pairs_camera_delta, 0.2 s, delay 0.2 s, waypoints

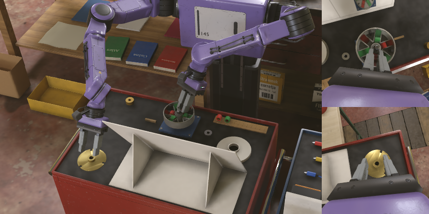R -246 148 1839, -16 96 21, -91 -23 35, 45. L 80 2 1927, -31 87 38, -65 -49 59, 14. Base. Camera 1403, -8 -72 -69

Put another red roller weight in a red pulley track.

R: position x=+1 y=+0 z=+0 rotation rx=-0.1 ry=-0.1 rz=-0.1 | L: position x=-1 y=-14 z=-12 rotation rx=+0.0 ry=+0.4 rz=+0.3 grip=+3 | base forward=+0 left=+0 turn_left=+0.0
